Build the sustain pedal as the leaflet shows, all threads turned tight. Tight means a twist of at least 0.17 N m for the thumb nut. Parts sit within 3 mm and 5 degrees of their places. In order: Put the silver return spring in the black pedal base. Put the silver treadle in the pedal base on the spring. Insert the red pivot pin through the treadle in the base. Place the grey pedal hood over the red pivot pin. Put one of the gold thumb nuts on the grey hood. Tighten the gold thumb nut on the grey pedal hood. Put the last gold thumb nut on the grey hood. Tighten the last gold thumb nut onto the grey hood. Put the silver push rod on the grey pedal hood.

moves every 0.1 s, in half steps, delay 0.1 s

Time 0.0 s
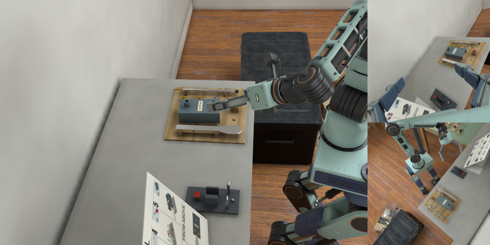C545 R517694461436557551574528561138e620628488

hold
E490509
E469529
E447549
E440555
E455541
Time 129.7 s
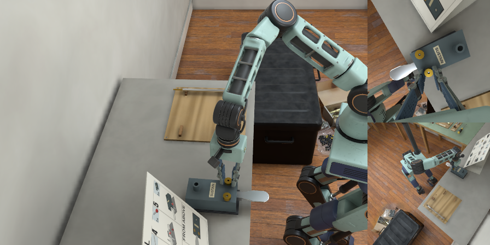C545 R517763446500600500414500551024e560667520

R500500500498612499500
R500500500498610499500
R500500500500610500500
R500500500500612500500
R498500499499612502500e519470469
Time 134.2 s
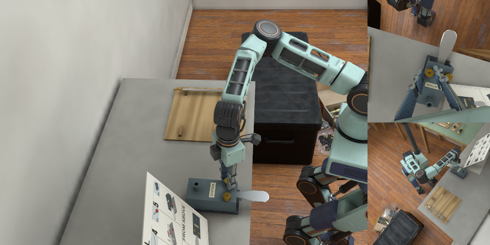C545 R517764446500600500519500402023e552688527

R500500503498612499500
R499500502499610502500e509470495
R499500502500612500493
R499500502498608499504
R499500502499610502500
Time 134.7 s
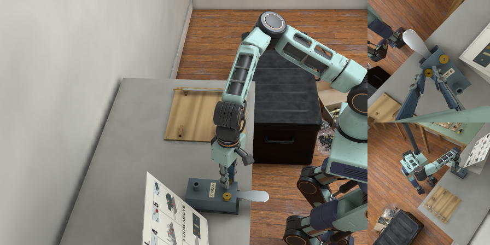C545 R517764446500600500418500443023e554680525

R499500502499612502500e514466488
R499500502499610502500
R499500502499610502500
R499500502500610500500
R499500502500610500500e516464480
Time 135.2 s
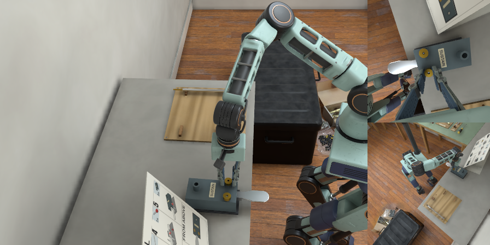C545 R517764446500600500409500542023e558670521

R499500502499612502500
R500500500499610502500
R500500500500612500500
R500500500498610499500e517466473
R500500500500610500500
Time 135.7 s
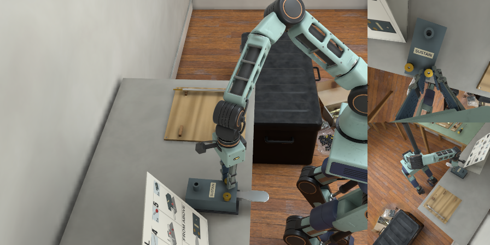C545 R517764446500600500481500598023e563660514

R500500500499610502500
R500500500499610502500
R498500499498610499500
R498500499498610499500e517476470
R498500499499612502500
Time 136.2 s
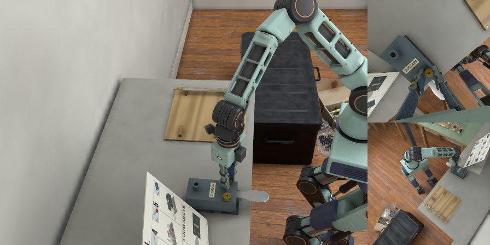C545 R517764446500600500576500565023e568651505

R498500499499610502500
R498500499499610502500
R498500499499596502510
R498500499500520500509
R498500499500434500500
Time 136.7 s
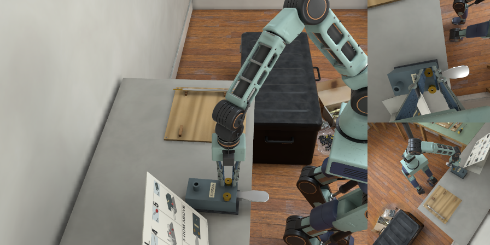C545 R517764446500600500600500496028e572647497

R500500503502396501500e483520540
R502500501502388501500
R502500501503388500500
R500500500503390500500
R500500500500390500500
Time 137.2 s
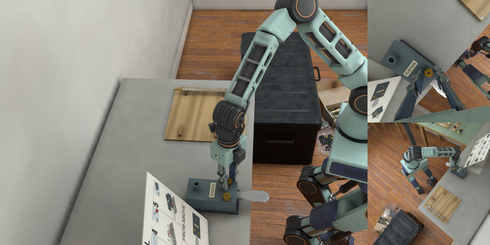C545 R517764446500600500547500588032e567653507

R500500500500392500500
R499502502502390501500
R500502500503390500500
R500500500503390500500e478542534
R499500502500390500500
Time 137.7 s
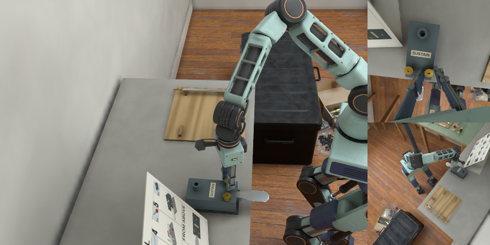C545 R517764446500600500456499590032e562662516

R502500501501390498500
R502500501503390500500
R500502500502388501500
R500502500500390500500
R500500500501390498500e482540519
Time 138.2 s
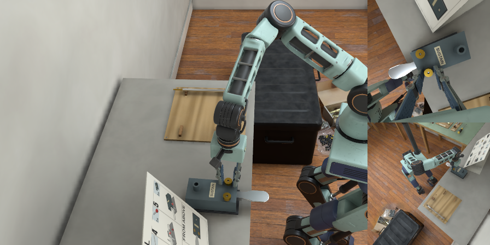C545 R517764446500600500400500507032e557672523

R500500500503390500500
R500500500502390501500
R500500500502388501500e487538513
R499500502503390500500
R500502500503392500500
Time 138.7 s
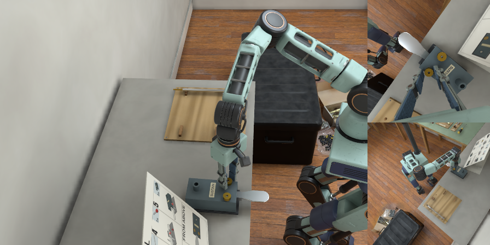C545 R517764446500600500453500412032e554682526

R501500498501388498500e488534508
R500500500501388498500
R499502502502390501500
R500500500502404501485e493526505
R502500501500480500500
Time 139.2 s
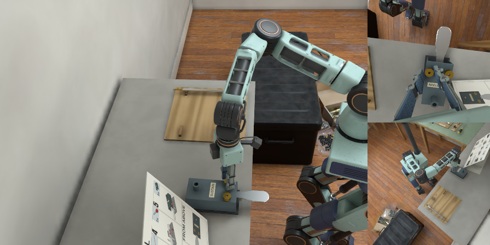C545 R517764446500600500541500409029e551691528

R498500499498566499500
R499500502500604500500e506472492
R497500503500612500500
R497500503500612500500
R497500503500612500500e512468492
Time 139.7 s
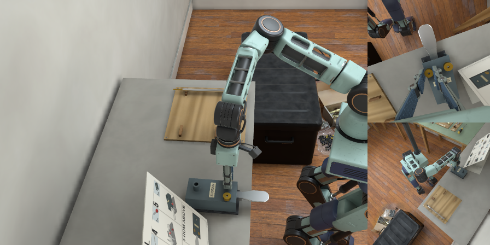C545 R517764446500600500449500414024e553684527

R497500503500616500490
R497500503499612502500
R497500503499614502500e513464490
R497500503500614500500
R497500503500614500500
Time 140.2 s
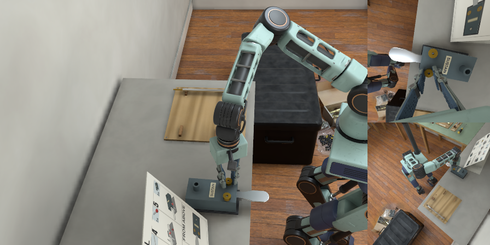C545 R517764446500600500400500490024e556675523

R500500503500612500500
R500500503500612500500e518462481
R500500503500614500500
R500500503500614500500
R500500503500612500500e518464474
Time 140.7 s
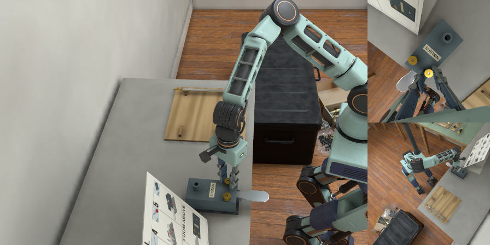C545 R517764446500600500442500581024e561664517

R502500501500612500500
R500500500500612500500
R500500500497612500500
R500500500497610500500
R500500500500610500500e518470468
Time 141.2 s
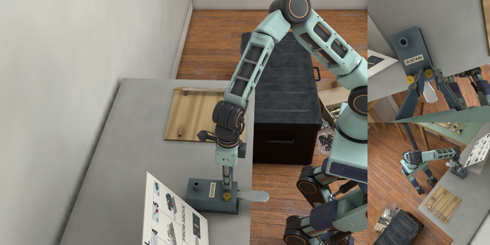C545 R517764446500600500543500590024e566655509

R501500498500610500500
R501500498498608499500
R500500497497610500500
R500500497499610502500
R500500497499602502500
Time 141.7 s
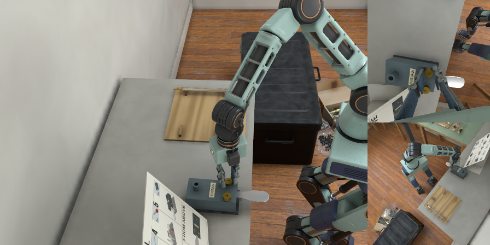C545 R517764447500600500600500509024e571648499

R500500497499564502500
R500500497499522502500
hold
hold
R500500497500452500510
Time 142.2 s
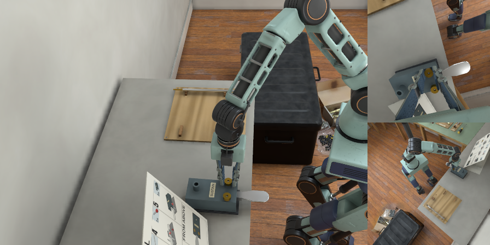C545 R517764447500600500598500479024e573646497

R500500497500406500507e482520535
R499500502502388501500
R499502502502388501500
R500502500502388501500
R499502502502390501500
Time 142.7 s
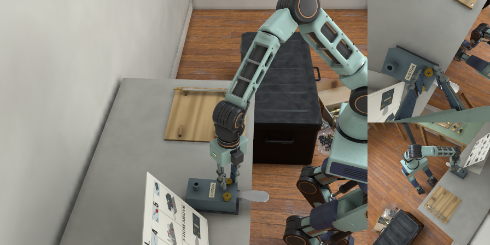C545 R517764446500600500564500577031e568652506

R499502502502390501500e479532539
R499500502503390500500
R499500502503392500500
R500500500500390500500
R502500501500390500500
